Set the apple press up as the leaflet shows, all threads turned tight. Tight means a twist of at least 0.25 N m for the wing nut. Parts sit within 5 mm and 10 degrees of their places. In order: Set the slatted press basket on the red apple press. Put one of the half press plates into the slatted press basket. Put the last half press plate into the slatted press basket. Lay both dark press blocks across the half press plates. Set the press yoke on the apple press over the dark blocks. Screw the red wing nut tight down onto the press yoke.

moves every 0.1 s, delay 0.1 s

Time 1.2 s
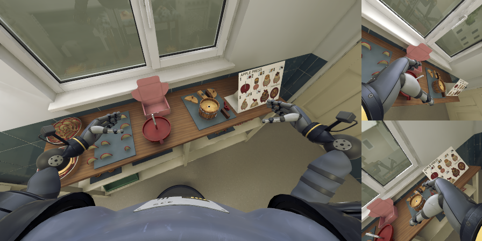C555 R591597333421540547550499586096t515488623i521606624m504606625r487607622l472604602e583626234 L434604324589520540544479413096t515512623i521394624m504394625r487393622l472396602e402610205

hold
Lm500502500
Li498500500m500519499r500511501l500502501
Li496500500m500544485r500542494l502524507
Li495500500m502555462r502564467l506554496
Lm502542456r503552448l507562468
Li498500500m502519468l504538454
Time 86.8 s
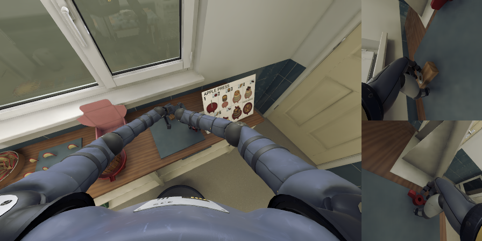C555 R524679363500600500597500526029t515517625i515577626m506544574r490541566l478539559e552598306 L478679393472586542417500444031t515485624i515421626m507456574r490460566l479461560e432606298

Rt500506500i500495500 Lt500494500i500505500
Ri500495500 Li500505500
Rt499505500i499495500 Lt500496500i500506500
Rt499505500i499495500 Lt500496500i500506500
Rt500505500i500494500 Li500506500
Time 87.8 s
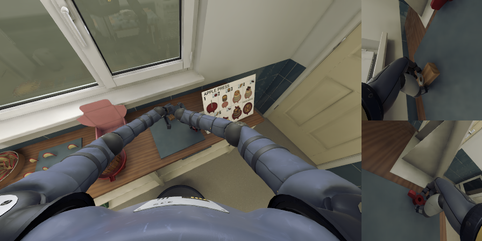C555 R524679363500600500597500526016t515525624i515567625m506544574r490541566l479539559e552598306 L478679393472586542417500444019t515477624i515431625m507456573r490460566l479461559e432606298

R500490500i503476491m500500497r500500497 L501490500m500500497r500500497l501499497
R500479500t502525492i503475491m500500497r500500497l501500498 L501481499m500500497r500500497
R501467499498498502500t502525492i504475491m500500497l501501498 L502473493m500500497r500500497l500500497
R502457496495496504500t503527491i505474490m500500497r500500497l500500498 L504466484500499500500t502473491m500500497r500500497l500500498
R505449493490490507500m500500497l500500498e537479510 L506458476500498500500
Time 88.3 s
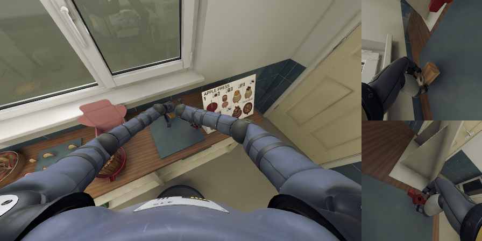C555 R524671363499600499596501527013t515528624i515566625m506544569r490540561l479539555e558595307 L479672392472586542417500444017t515476624i515431625m507456568r490460561l479461555e428606297

R507445491486484510500m500500497r500501497l500500498e542475509 L508452471500498500500m500500497r500499497l500499498
R511444493488478510500m500500497l500501498e546473505 L509450469500498500500
R515444496493474510500e547473500 L509450468m500500497
R519445500498473509500m500501498r499501498l500501499e549472495 L509450468499498500500
R524448503503473509500e549473490 L509450469m500499498r499499499l500499499
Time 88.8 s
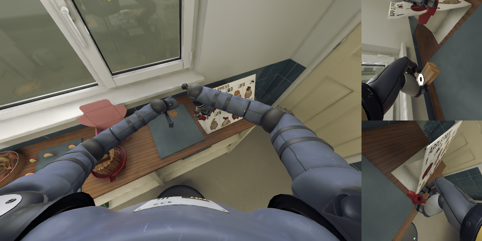C555 R529642359488597479581522554012t514528624i519566625m506544565r490541558l479540552e581583310 L483647377471586541419501441017t515476624i515431625m507456564r490459557l479460552e416607292

R528452507505473508500e550475484 L509451469500498500500
R531456510507473508500t505526490i500473489m500500499r500502499l500501499e546477480 L509453471500498500500
R531465512508473505500e540482478 L507463477499498501500r500498499l500499499
R529473513509473501500e533484479 L505474484
R524479514511475497500 L503486492
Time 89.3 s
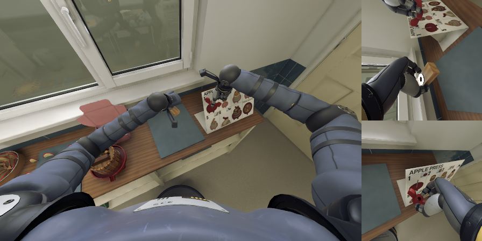C555 R545617364486597482537522591012t517528624i515566625m506545563r490543556l478542551e606570302 L487621360469586540421500438018t515476624i515431625m507455562r490458556l478458551e414604294

R518483514513478493500
R512487512512483492500
R508491508509489494500
R504495504505495497500
L500500499
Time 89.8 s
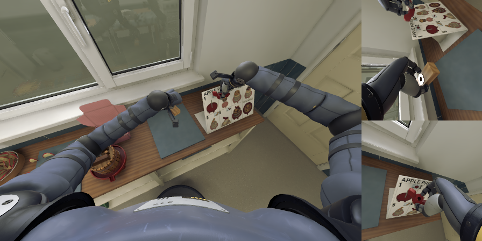C555 R554610371500600499507501600012t518528624i515566625m506545563r490543556l478542551e615565295 L487619359469586539421500438018t515476624i515431625m507455562r490457556l478458551e415603295

hold
Rt501526491i505474490
hold
hold
Lt501473491i505528490
hold
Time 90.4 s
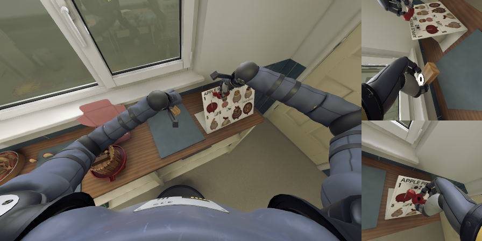C555 R554609371500600499506501600013t516528624i518566625m506545563r490543556l478542551e615565294 L487619359469586539421500438018t515476624i515431625m507455562r490457556l478458551e415604295

hold
B500500498
B500500492
R500499499 B500500482
B500500471
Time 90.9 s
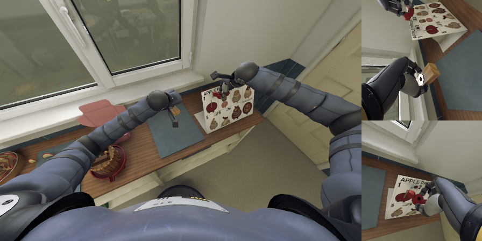C555 R554609371500600499506501600013t515528624i518566625m506545563r490543556l478542551e615565294 L487619359469587539421500438018t514476624i516431625m507455562r490457556l478458551e415604295

R502499499 L502499500 B500500462
Rt504526490i501473489 B500500454
R502499499 L502499499 B500500446
B500500439
B500500433
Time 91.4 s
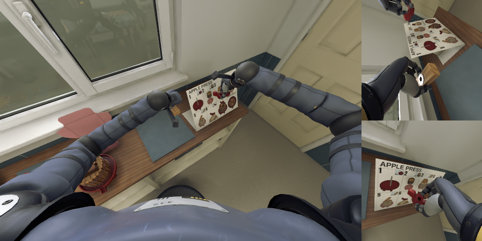C555 R554609371500600499506501600012t516528624i515566625m506545563r490543556l478542551e617565292 L488619359469587539421500438018t513476624i516431625m507455562r490457556l478458551e416604296

B500500429
Lt504473491 B500500425
B500500421
R500499499 B500500419
B500500419
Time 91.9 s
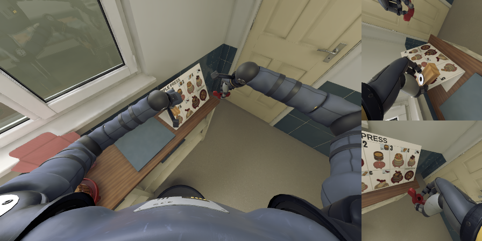C555 R554610370500600499506501600012t518528624i515566625m506545563r490543556l478542551e615565294 L488619359469587539421500438018t514476624i516431625m507455562r490457556l478458551e415604295

B500500420
R500499499t501526491i505474490 B500500421
B500500424
B500500428
B500500434
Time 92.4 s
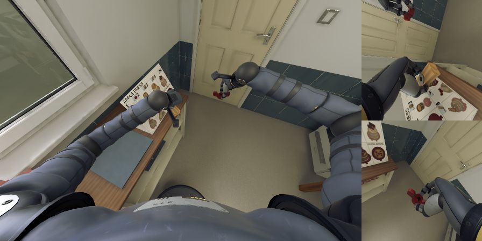C555 R554610370500600499506501600012t517528624i518566625m506545563r490543556l478542551e615565294 L488619359469586539421500438018t514476624i516431625m507455562r490457556l478458551e415604295

B500500440
B500500447
R498499499 B500500454
R498499500t506526490i500473489 Lt505473491 B500500463
B500500472
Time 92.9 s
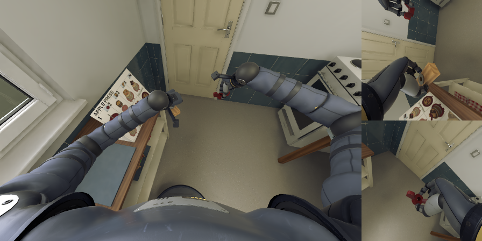C555 R554610370500600499506501600012t514528624i520566625m506545563r490543556l478542551e615565294 L488619359469586539421500438018t514476624i516431625m507455562r490457556l478458551e415604295

L498500500 B500500482
R498498500 B500500491
B497500498
R498499500 B492500500
L499499498 B484500501
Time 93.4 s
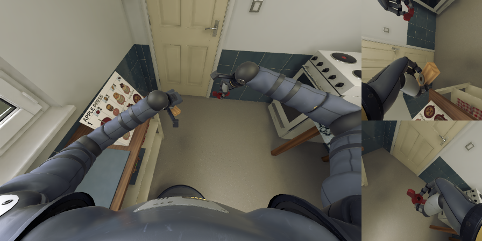C555 R554610370500600499506501600012t517528624i518566625m506545563r490543556l478542551e615565294 L487619359469586539421500438018t516476624i516431625m507455562r490457556l478458551e415603294

B476500501
B468500501
B461500500
B454500500
B448500500
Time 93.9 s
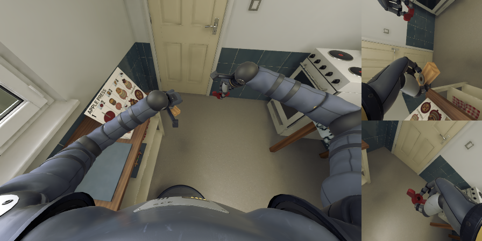C555 R553610370500600499506501600012t517528624i518566625m506545563r490543556l478542551e615565294 L487619359469587539421500438018t516476624i516431625m507455562r490457556l478458551e414604294

B443500500
B439500500
B436500500
B433500501
Lt501473491i503527491 B430500501
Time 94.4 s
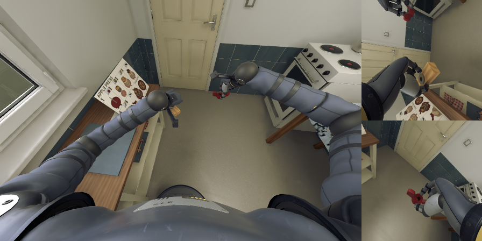C555 R553610371500600499506501600012t517528624i518566625m506545563r490543556l478542551e615565294 L487619359469587539421500438018t516476624i516431625m507455562r490457556l478458551e414604294

B428500501
B428500500
B429500500
B431500500
B433500500
